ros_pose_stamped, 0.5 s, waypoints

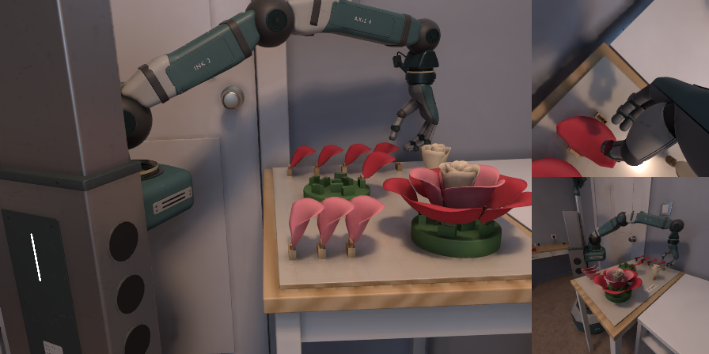R 531 -414 83, -28 53 -80, 37 -71 -60, 26, tips 15 26 124, 21 67 125, 4 67 125. Base. Camera -610 -664 329, 85 46 -27, 46 -88 -5
pose: {position: {x: 0.5306, y: -0.4136, z: 0.0835}, orientation: {x: -0.920, y: -0.228, z: 0.077, w: 0.309}}
gripper: {position: 0.0259}
thumb: {thumb_x: 0.0153, thumb_y: 0.0264, thumb_z: 0.1242}
index: {index_x: 0.0206, index_y: 0.0671, index_z: 0.1253}
middle: {middle_x: 0.0038, middle_y: 0.0674, middle_z: 0.1250}
base: {forward: 0.0000, left: 0.0000, turn_left: 0.000}

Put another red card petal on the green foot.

pose: {position: {x: 0.5424, y: -0.4077, z: 0.0704}, orientation: {x: -0.921, y: -0.228, z: 0.076, w: 0.306}}
gripper: {position: 0.0261}
thumb: {thumb_x: 0.0150, thumb_y: 0.0262, thumb_z: 0.1243}
index: {index_x: 0.0206, index_y: 0.0675, index_z: 0.1248}
middle: {middle_x: 0.0038, middle_y: 0.0672, middle_z: 0.1250}
